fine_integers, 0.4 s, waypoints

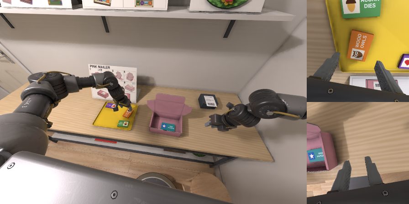R 475 -252 162, 26 20 -94, 4 -98 -20, 29. L 559 313 82, 17 -4 -99, 21 98 0, 72. Base. Head 11 49. Camera 126 15 700, 65 13 -75, 19 -98 0
47533,-25224,16220,-29153,-172,-3919,2948,55923,31256,8194,3089,29543,-299,7191,0,0,0,1958,8502

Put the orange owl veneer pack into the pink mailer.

47558,-25200,16209,-29155,-172,-3913,2948,56087,31292,1739,2974,29575,-293,7191,-3,1,0,1955,8502
